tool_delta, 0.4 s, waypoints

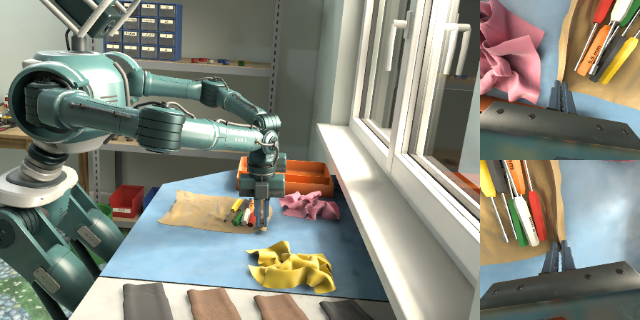R 83 473 1095, 7 100 1, 100 -7 -7, 7. L 106 473 1299, 7 100 -1, -99 7 8, 2. Base. Camera 1242, 2 28 96, 100 -6 0

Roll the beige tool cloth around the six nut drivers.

R500489486487499500497 L500512485513500500498 B501500500
